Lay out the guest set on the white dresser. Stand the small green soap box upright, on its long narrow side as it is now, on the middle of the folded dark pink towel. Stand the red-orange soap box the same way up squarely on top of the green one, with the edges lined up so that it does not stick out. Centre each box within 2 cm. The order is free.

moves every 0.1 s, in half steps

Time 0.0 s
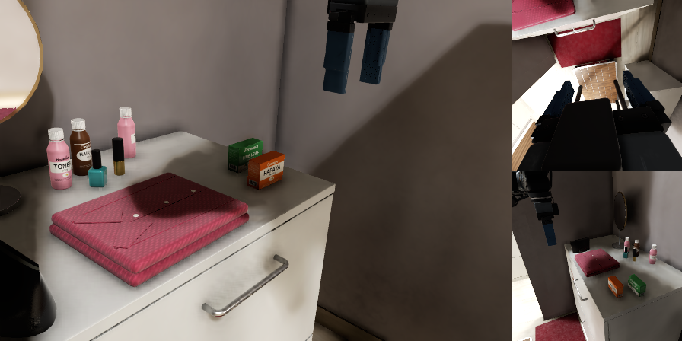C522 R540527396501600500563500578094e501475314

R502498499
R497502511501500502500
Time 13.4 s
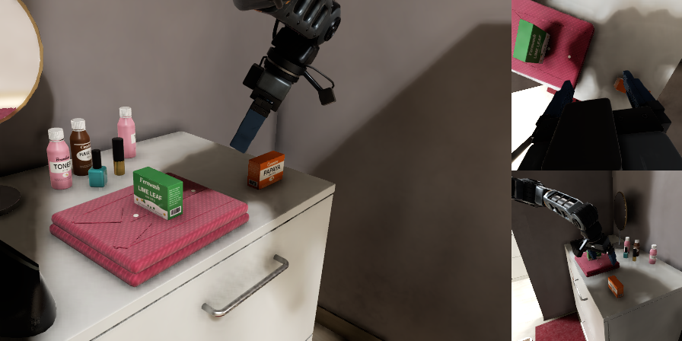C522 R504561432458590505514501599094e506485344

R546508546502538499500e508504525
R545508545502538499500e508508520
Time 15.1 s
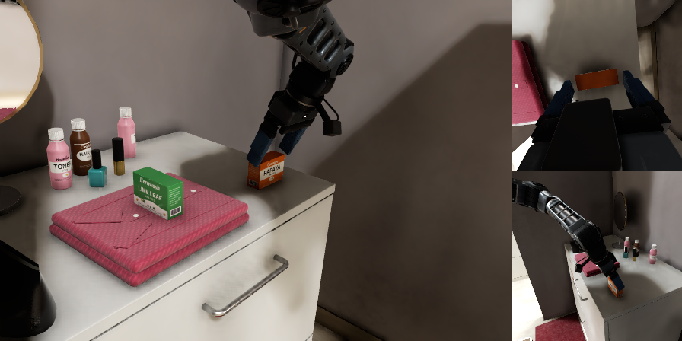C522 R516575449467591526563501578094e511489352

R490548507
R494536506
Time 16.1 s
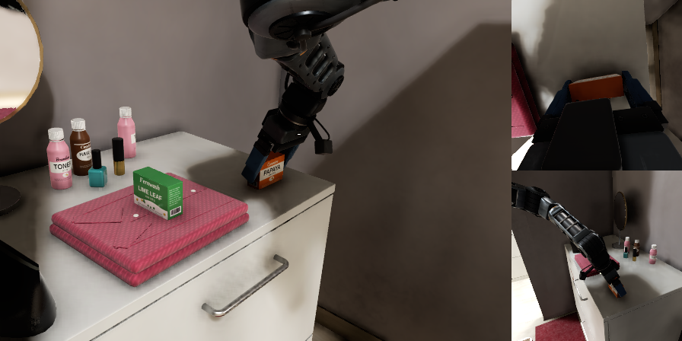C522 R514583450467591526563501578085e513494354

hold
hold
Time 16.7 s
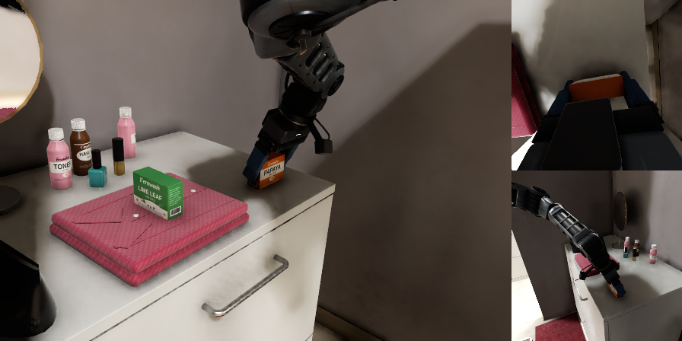C522 R514582450467591526563501578084e513494354

R505450488500488500500
R502440480500476500500
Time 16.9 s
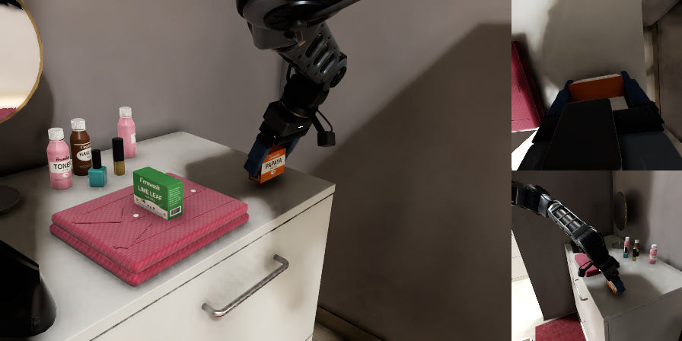C522 R514579450467591526562501578084e512492353

R498434473501468502500
R490438468501464502500
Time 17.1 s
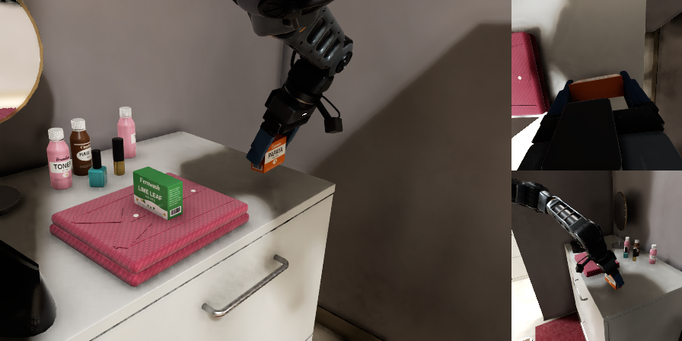C522 R514571447463590521551501586084e510489352

R481446458500462500500e489490478
R469450453500460500500
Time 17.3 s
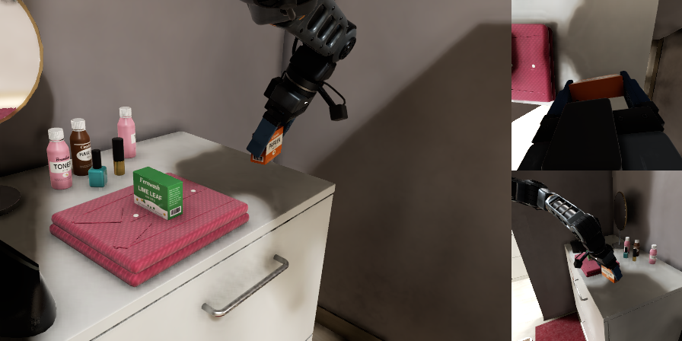C522 R513567444461590518542501591084e509487350

R464462451500462500500
R459468450500462500500
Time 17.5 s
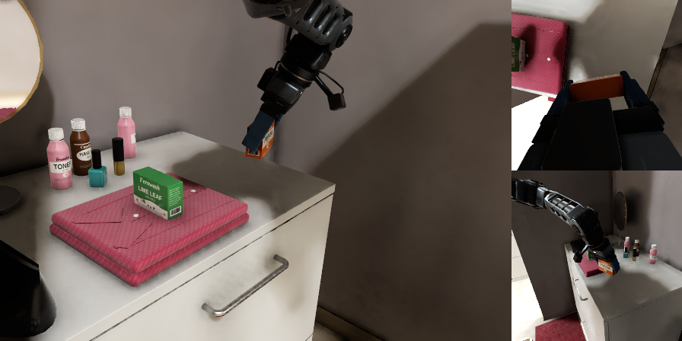C522 R508562438459590511526500597084e508486347

R456478447500462500500
R452482448500462500500
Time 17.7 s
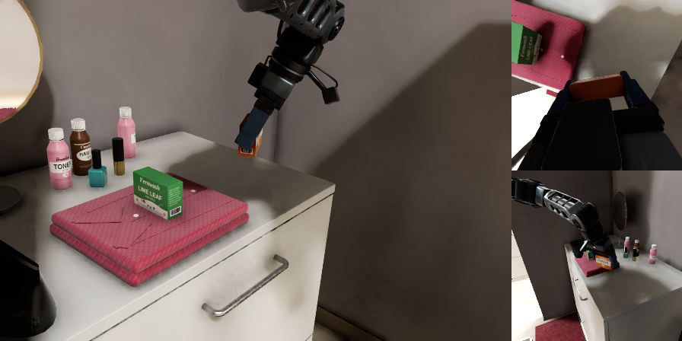C522 R505560434458591507516500599084e507486344

R452484448500460500500
R452486448500460500500e495508470
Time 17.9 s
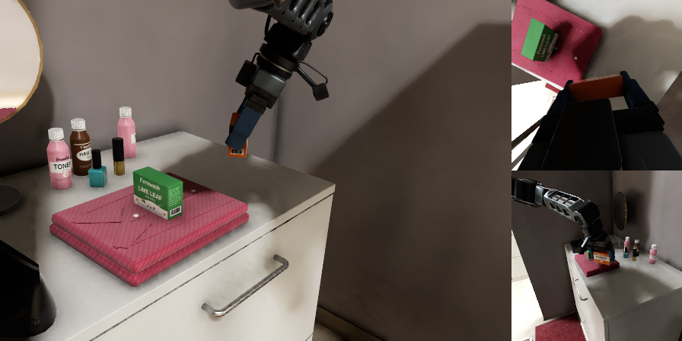C522 R498558427458591499498500600084e506485341

R452486448501462502500
R455486449501462502500
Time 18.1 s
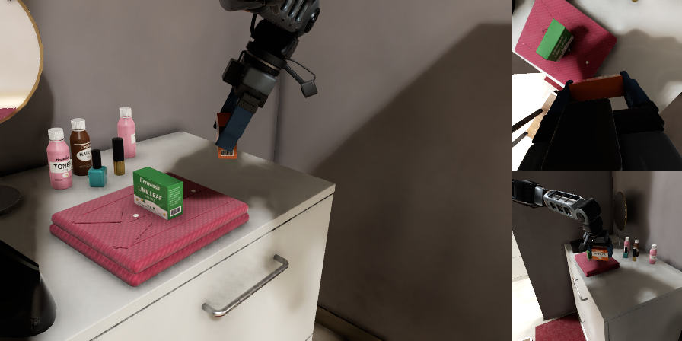C522 R493558422458591493484500599084e505487337

R455484449499462503500
R455484449500462500500
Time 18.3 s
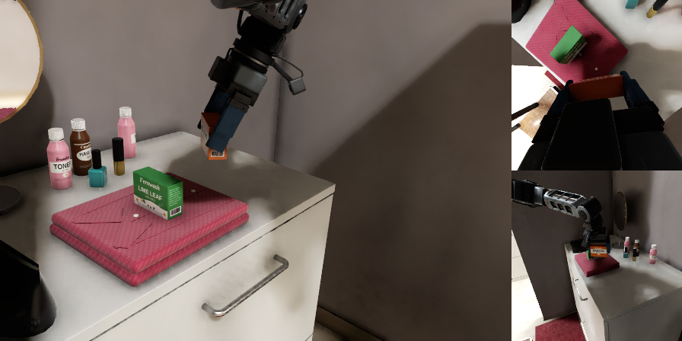C522 R489557418459590489474500597084e505486335

R454484447500462500500
R454486447500462500500
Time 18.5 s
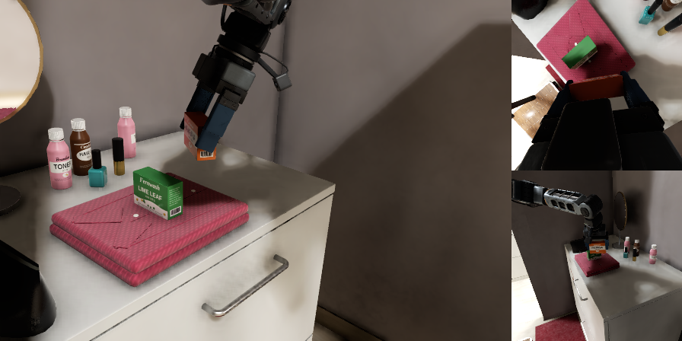C522 R484555412461590484461500592084e504486332

R456488447500462500500e498504480
R455492449500462500500e500510481
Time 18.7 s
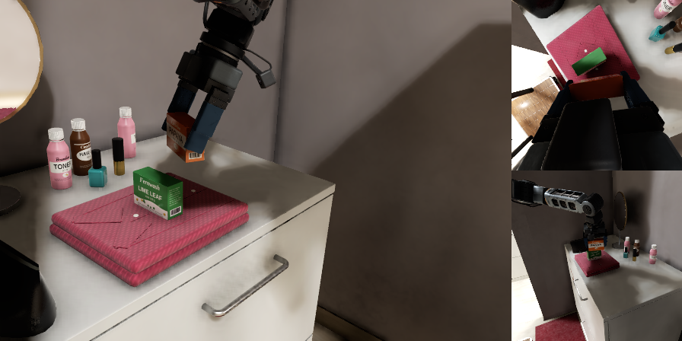C522 R479554407463590478449500586084e504486330

R463502455500462500500
R470510463499462503500
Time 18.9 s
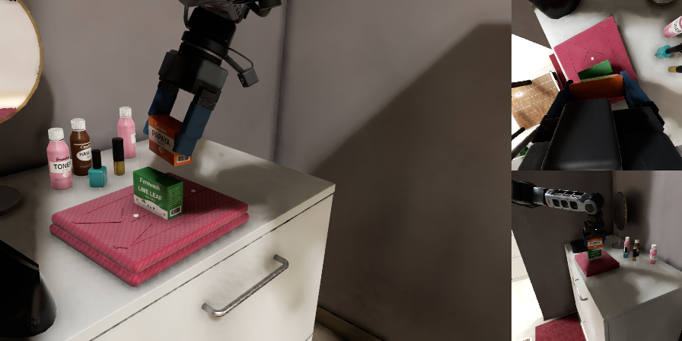C522 R475554402467591474437500578084e504487328

R484514476499468503500
R494514487500474500500
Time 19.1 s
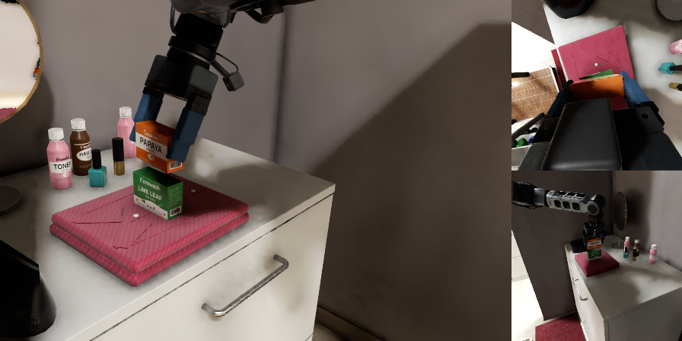C522 R471556398471590468426500567084e505488329

R501506496500486500500
hold
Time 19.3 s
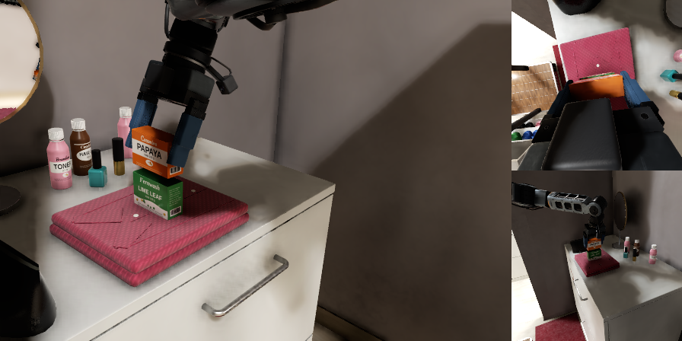C522 R471558397474590466422500562084e505489330

hold
hold
R502498499
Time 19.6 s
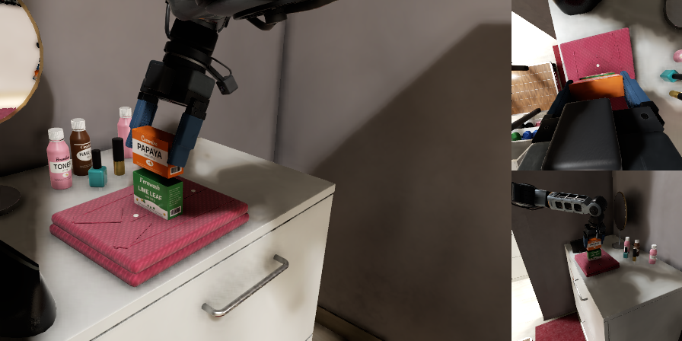C522 R471558397473590466422500562084e505489330

R501502497
R501506496
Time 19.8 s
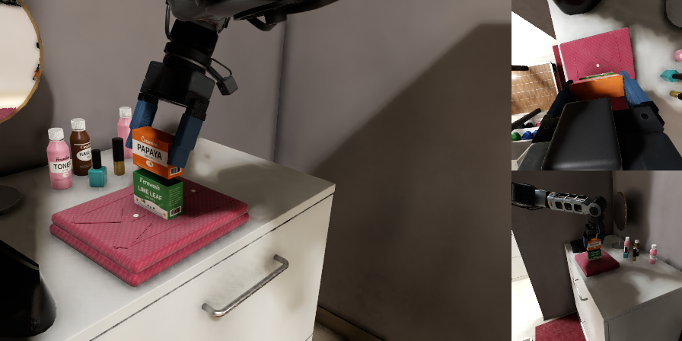C522 R471558397473590466422500562084e505490330

R501506496
R503506497
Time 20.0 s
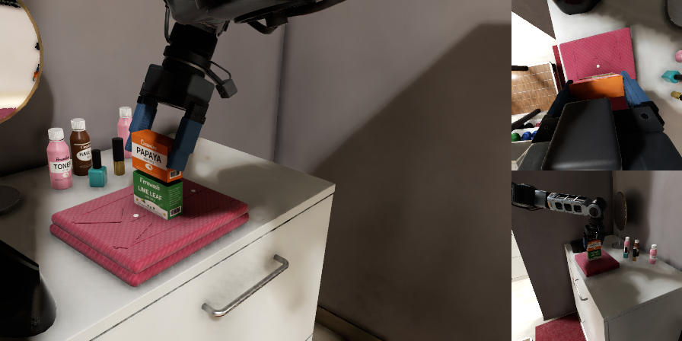C522 R471559397473590466422500562084e505490330

R504508499
R502508499
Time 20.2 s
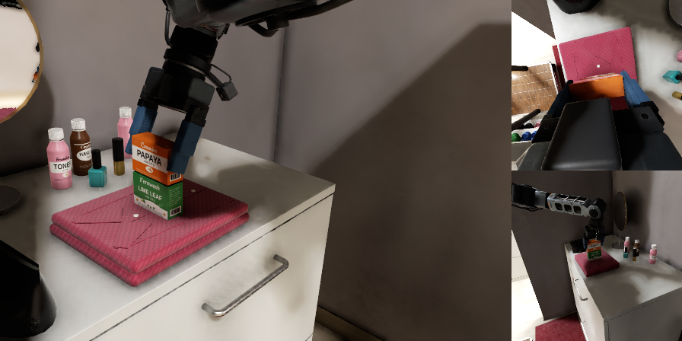C522 R471560397473590466422500562084e505491330

R502508499
R502496499
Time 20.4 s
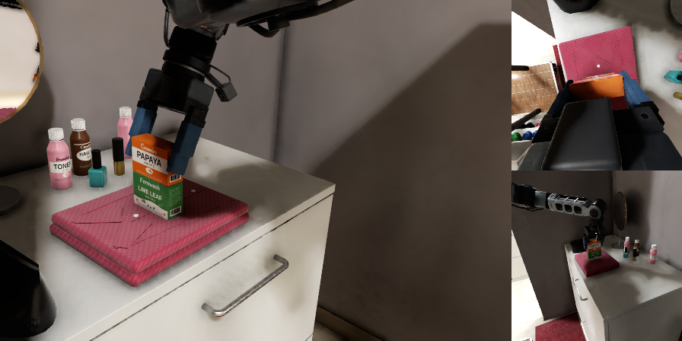C522 R471561397474590466422501562084e505490330

hold
hold
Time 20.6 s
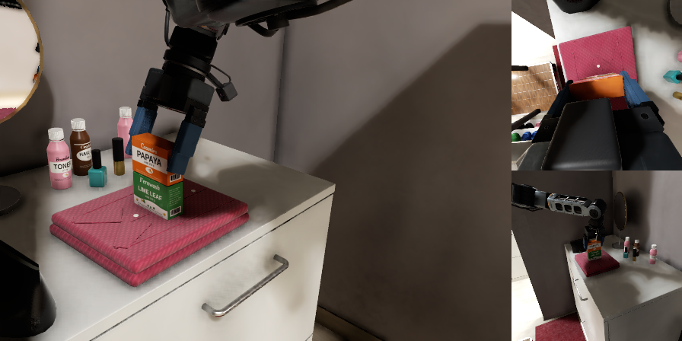C522 R471560397473590466422500562084e505490330

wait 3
R502496499500500500510
hold
hold
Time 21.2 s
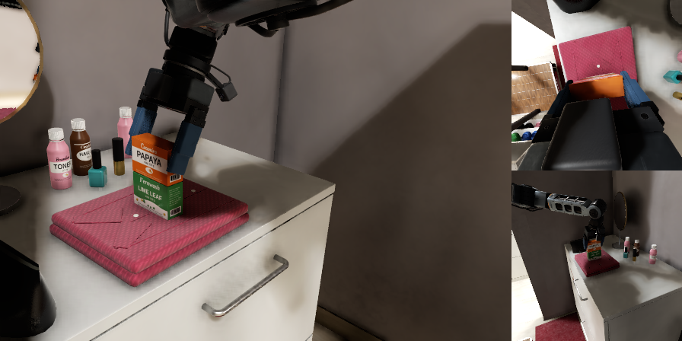C522 R471560397474590466422500562084e505490330

hold
hold
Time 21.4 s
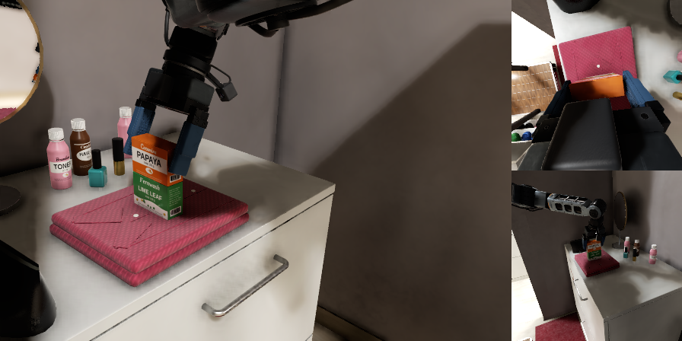C522 R471560397474590466422500562094e505490330

hold
R503486501
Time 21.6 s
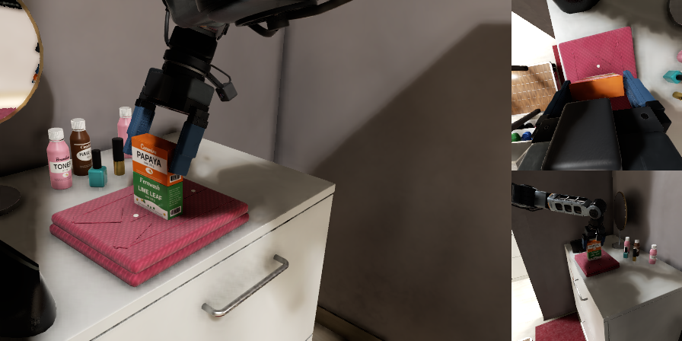C522 R471560397474590466422500562094e505490330

R506464506
R512436511e489458504
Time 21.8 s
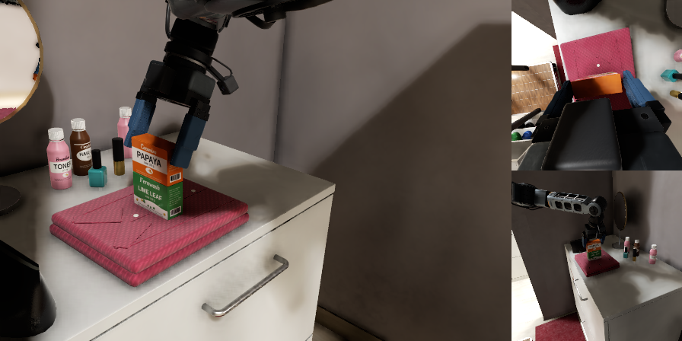C522 R472556398473590466422500562094e505489330

R515410516e481418506
R516398518e480398510
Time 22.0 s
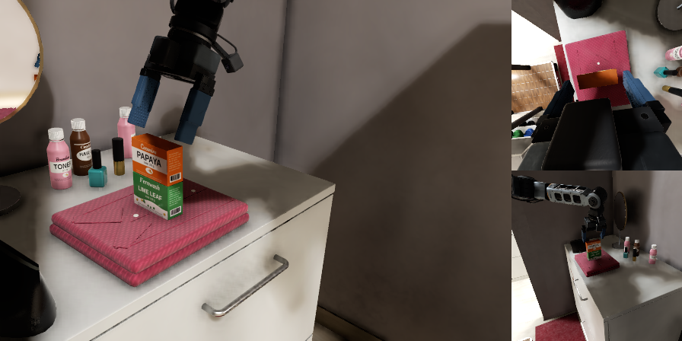C522 R473547399473590466422500562094e503481330

R516400518e487412512
R515414514e495452510
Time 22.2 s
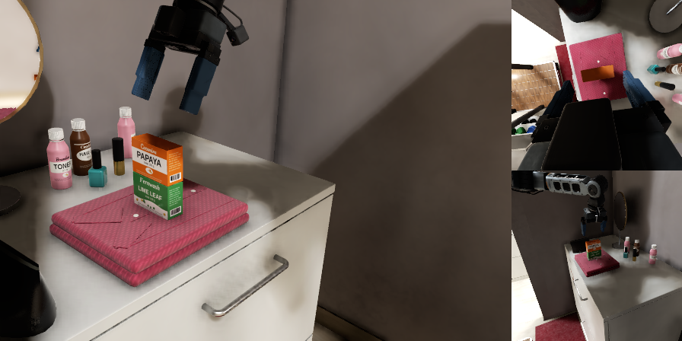C522 R474537401473590467422500562094e501471332

R511436509
R508460506
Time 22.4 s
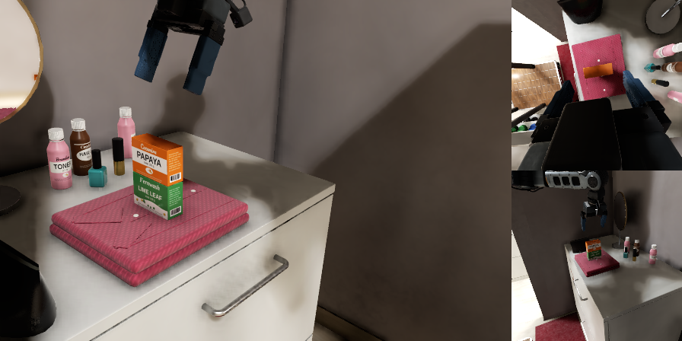C522 R475532402473590466422500562094e501469332

R505480503
hold
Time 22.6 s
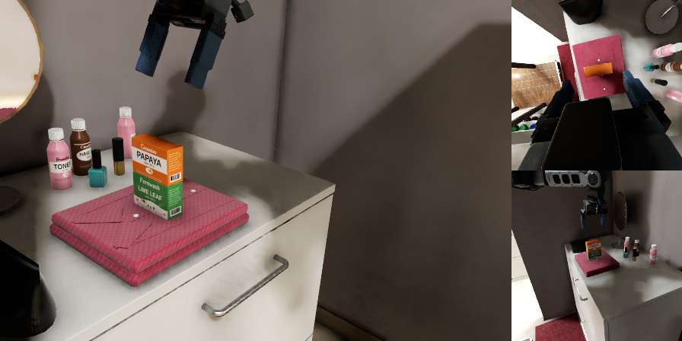C522 R476530402473590466422500562094e501468333

hold
hold
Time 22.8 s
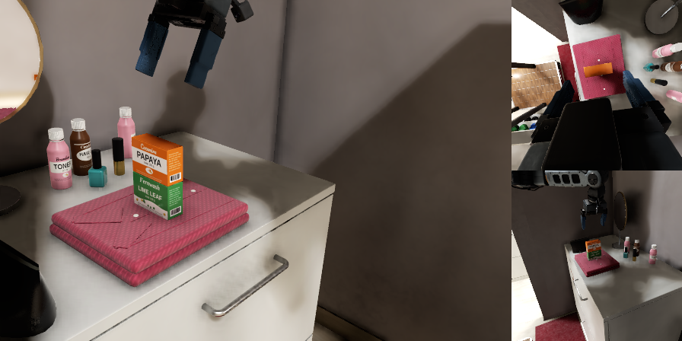C522 R476530402474590466422500562094e501468333

hold
hold
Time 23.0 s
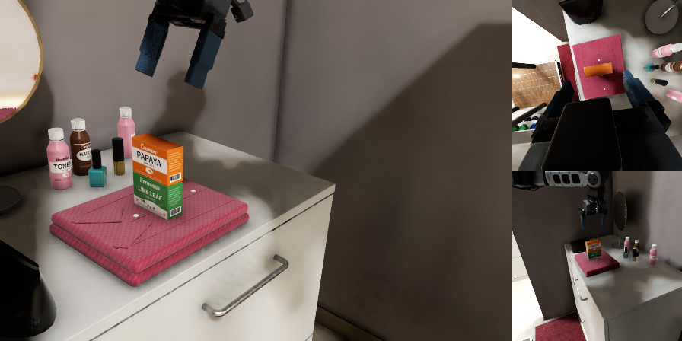C522 R476530402474590466422500562094e501468333

hold
hold
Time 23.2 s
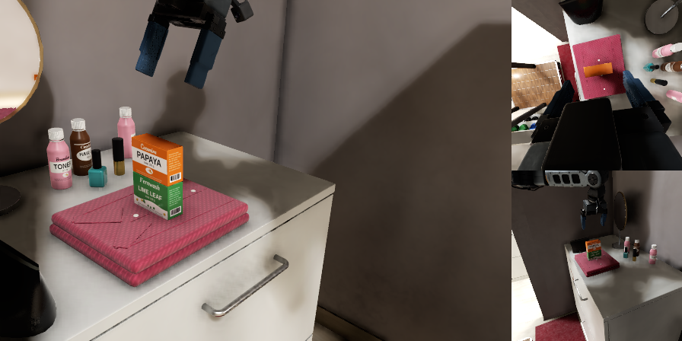C522 R476530402474590466422500562094e501468333

done
